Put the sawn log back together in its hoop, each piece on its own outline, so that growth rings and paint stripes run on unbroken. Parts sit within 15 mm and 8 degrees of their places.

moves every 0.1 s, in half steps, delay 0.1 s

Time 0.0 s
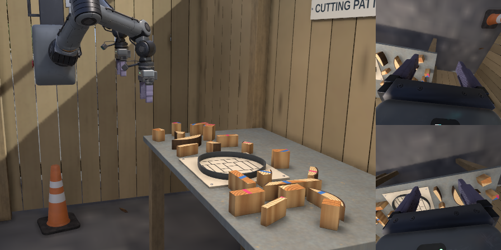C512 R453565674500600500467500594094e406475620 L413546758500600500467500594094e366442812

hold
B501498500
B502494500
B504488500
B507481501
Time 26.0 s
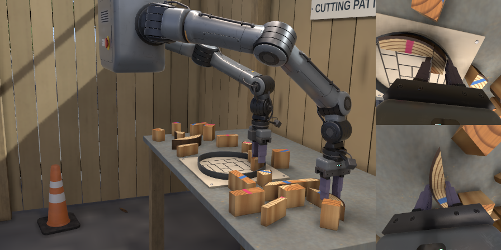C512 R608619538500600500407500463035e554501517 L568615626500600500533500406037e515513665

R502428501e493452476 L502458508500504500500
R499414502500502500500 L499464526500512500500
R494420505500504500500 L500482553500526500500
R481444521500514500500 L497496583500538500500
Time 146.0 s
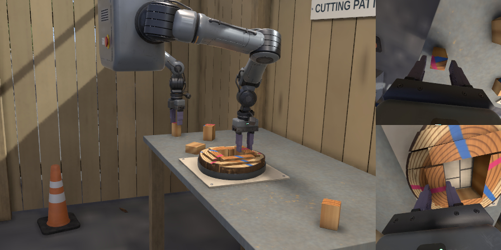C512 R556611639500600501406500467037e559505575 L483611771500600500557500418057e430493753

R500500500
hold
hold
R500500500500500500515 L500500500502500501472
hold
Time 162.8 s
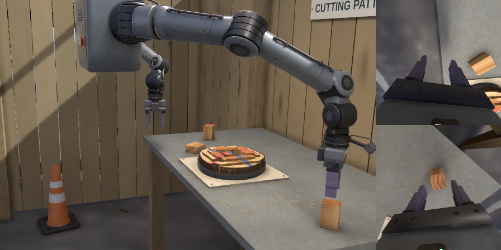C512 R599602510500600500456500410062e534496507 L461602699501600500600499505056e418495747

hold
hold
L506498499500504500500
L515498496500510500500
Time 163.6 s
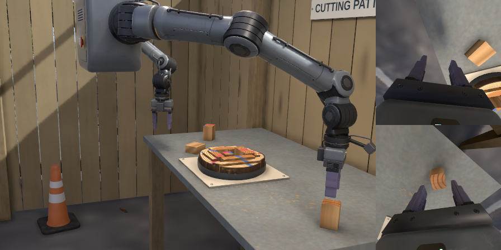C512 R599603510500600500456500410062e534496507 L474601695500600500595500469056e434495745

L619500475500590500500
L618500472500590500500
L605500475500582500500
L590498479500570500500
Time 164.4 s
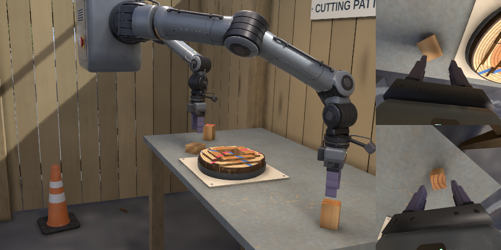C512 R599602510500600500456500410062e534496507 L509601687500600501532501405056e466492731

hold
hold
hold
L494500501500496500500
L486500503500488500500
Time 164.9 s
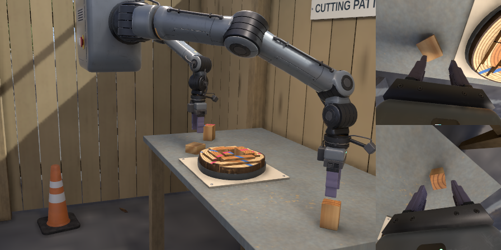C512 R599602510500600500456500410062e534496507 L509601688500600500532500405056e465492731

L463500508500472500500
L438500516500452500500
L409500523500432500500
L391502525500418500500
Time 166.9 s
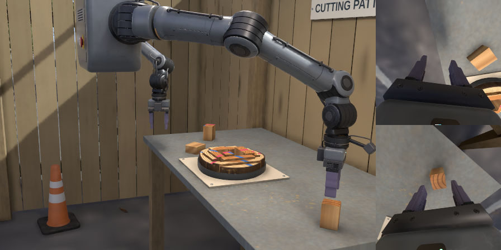C512 R599602510500600500456500410062e534496507 L469601697500600500599500483056e429495746

L615500474500582500500
L624500471500590500500e619492460
L621498471501588498500e613484451
L605498475501578498500
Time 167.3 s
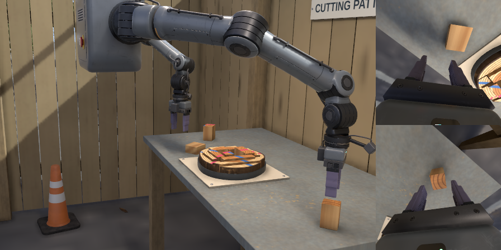C512 R599602510500600500456500410062e534496507 L496601691500600500568500427056e455493738

L584500480500562500500
L552500487500540500500
L528500495500522500500
L510500500500510500500
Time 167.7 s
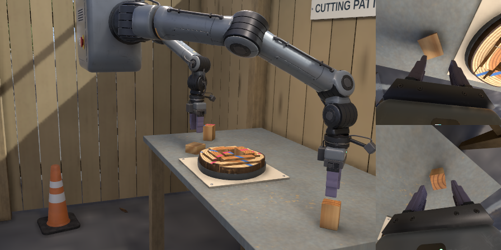C512 R599602510500600500456500410062e534496507 L509601687499600500539500408056e465492731

hold
hold
hold
L500500500500504500500
L503500499500510500500
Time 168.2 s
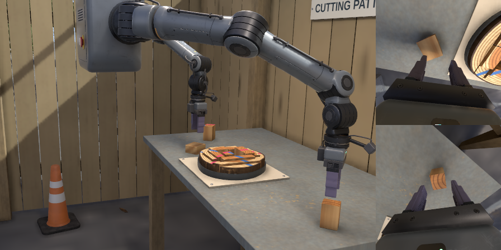C512 R599602510500600500456500410062e534496507 L509601687500600500537500407056e465492731

L506500502500528500500
L511500502500548500500
L516500501498566499500
L519500501498582499500e519476486
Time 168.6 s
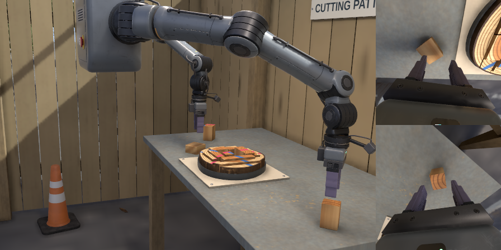C512 R599602510500600500456500410062e534496507 L511601688500600500504500400056e467491730

L519500504500590500500e520480485
L521498505500592500500e511498491
L519500504500590500500e510500492
L519500504500584500500e514492490
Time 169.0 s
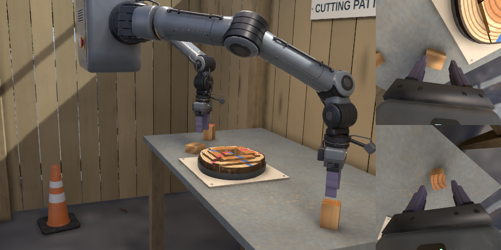C512 R599602510500600500456500410062e534496507 L515601689500600500446500416056e470488728

Re500502500 L517500504500568500500e506502495
L511500502500548500500e503508499
L504502501500528500500e500508500
L503500499501512498500
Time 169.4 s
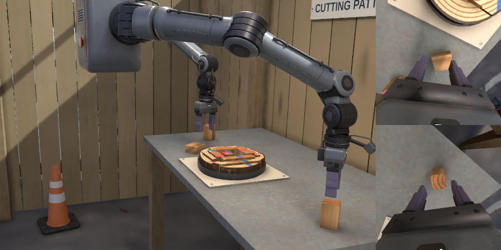C512 R599603510500600500456500410062e534496507 L518601689500600500414500449056e471489726

hold
L502498501500500500500
L500500500
hold
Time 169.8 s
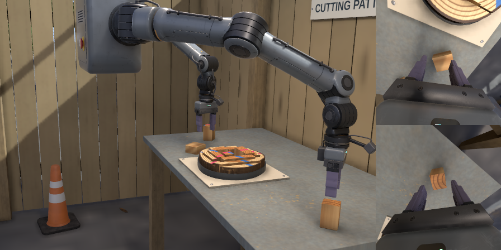C512 R599602510500600500456500410062e534497507 L519601689500600500413500451056e471489726

hold
hold
L499500502500496500500
L497500501500488500500
L493500500500472500500
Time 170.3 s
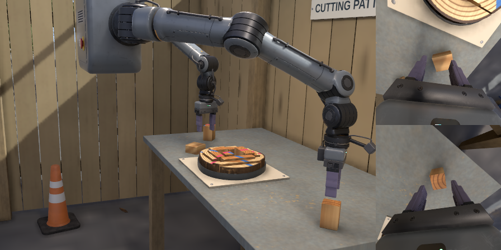C512 R599602510500600500456500410062e534497507 L518601689500600500415500448056e471489727

L489500498500454500500
L485502497500432500500
L481502496498418499500
L478500497500410500500e481514514
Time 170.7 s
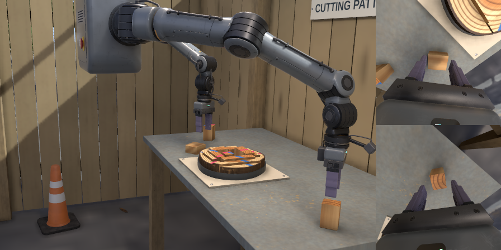C512 R599602510500600500456500410062e534497507 L515601689501600500449500414056e468493729

L478500497500408500500e482514512
L481500496500410500500e483518510
L481502496500418500500e483518510
L485500497500436500500e487510508
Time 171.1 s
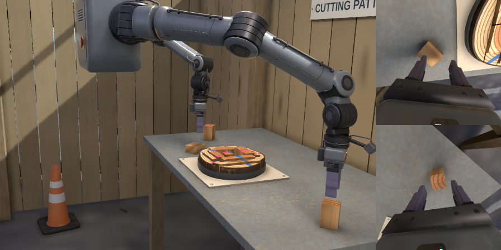C512 R599602510500600500456500410062e534496507 L511601688500600500507500400056e465495731

L491500499500454500500
L494500501500474500500
hold
L498500499499498502500
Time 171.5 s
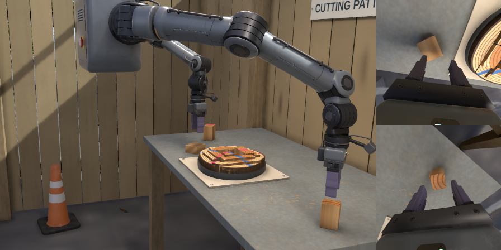C512 R599602510500600500456500410062e534496507 L509601688500600500536500407056e462497733

hold
hold
hold
L502500501501504498500
L504500501501512498500
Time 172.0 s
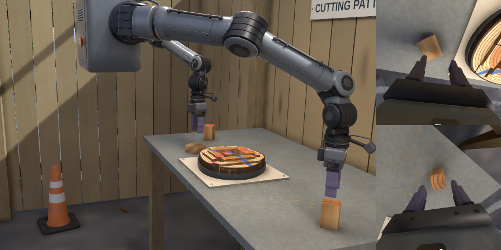C512 R599602510500600500456500410062e534496507 L509601688500600500536500407056e463497733

L507500500500530500500
L511500502499548502500
L515500503500566500500
L519500504500582500500
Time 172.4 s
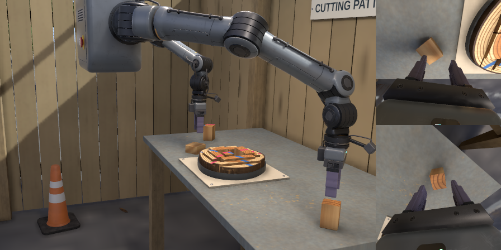C512 R599602510500600500456500410062e534496507 L511601688500600500508500400056e464496732

L522498503500590500500e522478486
L522498503500592500500e523476484
L521500502500590500500e520480485
L518500502500582500500e519482486
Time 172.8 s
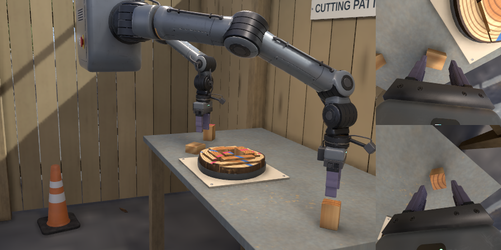C512 R599602510500600500456500410062e534496507 L516601689500600500437500422056e469491728

L515500503498564499500
L509500501500544500500
L506498502501526498500
hold
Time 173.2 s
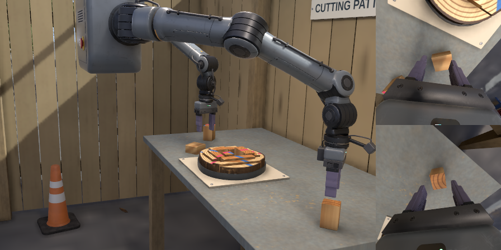C512 R599602510500600500456500410062e534496507 L519601689500600500413500450056e471489727

L500500500500502500500
hold
hold
hold
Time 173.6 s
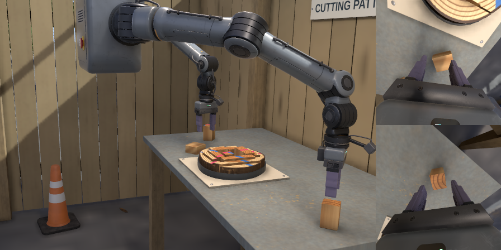C512 R599602510500600500456500410062e534496507 L519601689500600500413500451056e471489727

hold
L499500502500496500500
L497500501500488500500
L494500498500472500500
L489500498500454500500
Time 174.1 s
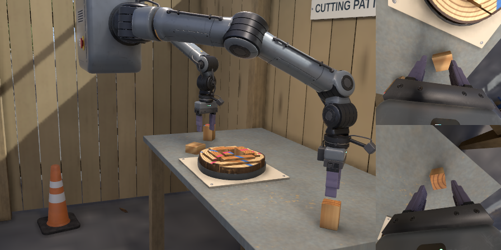C512 R599602510500600500456500410062e534496507 L518601689500600500415500448056e471489727

L482502498500432500500
L481500496500416500500
L478500497500410500500
L479500495500410500500e482514512
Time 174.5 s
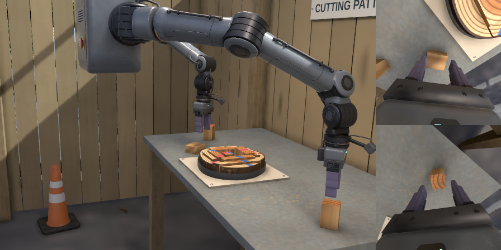C512 R599602510500600500456500410062e534496507 L514601688500600500457500410056e467494730

L481500496500412500500e482510512
L482500498500418500500e482512512
L484502499499436502500e487512508
L491500499500456500500
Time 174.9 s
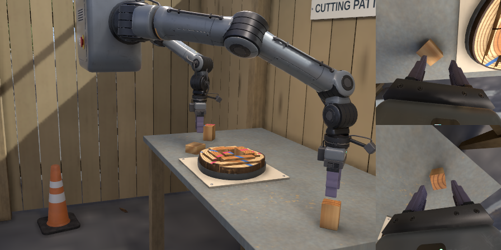C512 R599602510500600500456500410062e534496507 L510601688500600500514500401056e464496732

L496500499500476500500
hold
L498500499500498500500
hold
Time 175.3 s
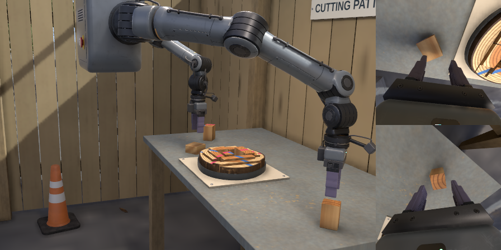C512 R599602510500600500456500410062e534496507 L509601688500600500535500406056e463497733

hold
hold
L496500502500496500500
L486500503500490500500
L463500508500472500500
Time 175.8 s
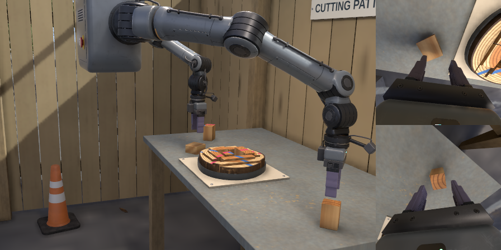C512 R599602510500600500456500410062e534496507 L508601688500600500537500407056e462497733

L438500516500452500500
L409500523500434500500
L390502526500418500500
L382502528500410500500e392502540
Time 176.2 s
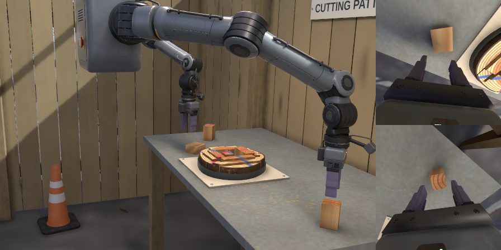C512 R599602510500600500456500410062e534496507 L492601692500600500571500430056e445499741

L382500528499410502500e390492534
L395500525499420502500
L413500521500432500500
L439500514500454500500
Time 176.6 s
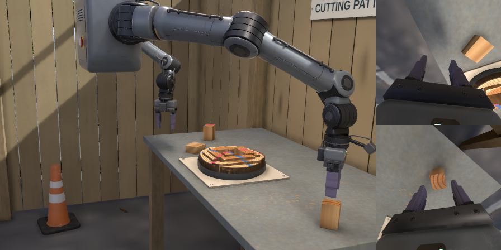C512 R599603511500600500456500410062e534496507 L470601697500600500598500481056e427498746

L466500508500474500500
L488500504500488500500
hold
hold
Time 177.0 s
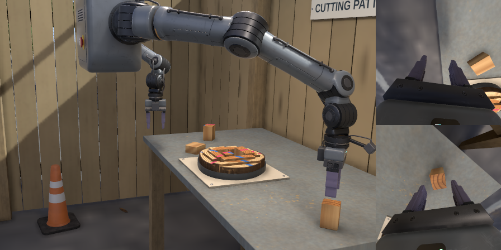C512 R599602510500600500456500410062e534496507 L461601699501600500600499506056e416498747

hold
hold
L506500499500504500500
L514500497500512500500
L537500492500528500500
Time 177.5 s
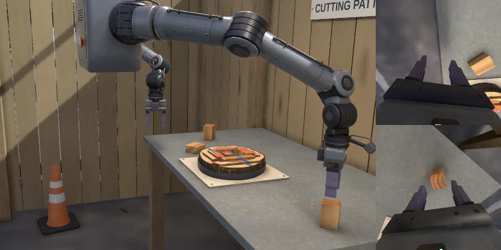C512 R599602510500600500456500410062e534496507 L462601699500600500600500503056e418498747

L563500485500546500500
L592500478500568500500
L613500473500582500500e616500475
L620500470500590500500e622496463
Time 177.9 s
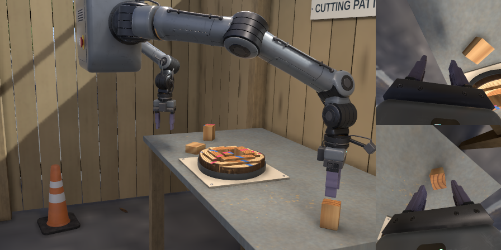C512 R599602510500600500456500410062e534496507 L478601695500600500592500462056e438499744

L620500470500590500500e615492455
L605500475500580500500e591494458
L587500479500564500500e573494460
L556500485500544500500e549496471
